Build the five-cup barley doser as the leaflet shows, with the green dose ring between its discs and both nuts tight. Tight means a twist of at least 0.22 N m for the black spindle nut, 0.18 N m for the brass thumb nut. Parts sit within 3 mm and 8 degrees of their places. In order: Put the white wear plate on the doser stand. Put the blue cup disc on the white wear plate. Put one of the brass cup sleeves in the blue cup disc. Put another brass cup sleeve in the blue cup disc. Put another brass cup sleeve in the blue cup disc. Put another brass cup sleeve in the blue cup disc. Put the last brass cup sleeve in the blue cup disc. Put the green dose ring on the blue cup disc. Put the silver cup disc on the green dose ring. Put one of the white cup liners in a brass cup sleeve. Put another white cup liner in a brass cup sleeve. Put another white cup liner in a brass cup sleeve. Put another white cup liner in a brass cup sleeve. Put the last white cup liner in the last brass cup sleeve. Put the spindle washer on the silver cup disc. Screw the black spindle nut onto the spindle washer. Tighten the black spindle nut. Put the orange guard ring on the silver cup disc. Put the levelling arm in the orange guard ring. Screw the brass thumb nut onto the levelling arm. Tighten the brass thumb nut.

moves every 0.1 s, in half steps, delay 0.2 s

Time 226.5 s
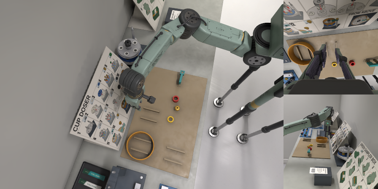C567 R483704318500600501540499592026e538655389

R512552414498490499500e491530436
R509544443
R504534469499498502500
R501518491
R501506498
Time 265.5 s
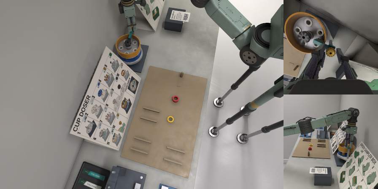C567 R475692431500600500472500596034e562655435

R500500500500378500500
R500500500500378500500e502504501
R500500500500380500500
R500500500502382501500
R500500500500382500500e502502501
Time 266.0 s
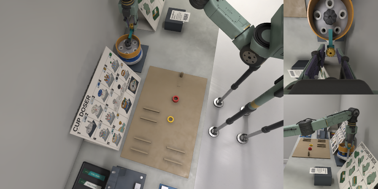C567 R475692431500600500400500506034e561657436

R500500500500382500500
R500498500500378500500
R500500500500382500500e499506502
R500502500500388500482
R500500500500428500500
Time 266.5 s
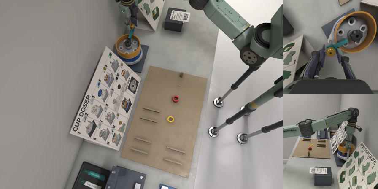C567 R475692431500600500450500413034e561659436

hold
hold
R500500500500500500500
hold
hold
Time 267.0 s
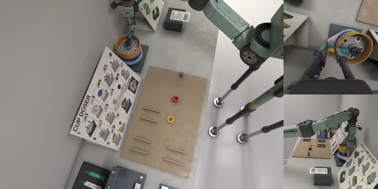C567 R475692431500600500491500400026e561660436

hold
R500500500500550500500e503494499
R500500500500600500500
R500500500500618500500e503492499
R500500500500618500500
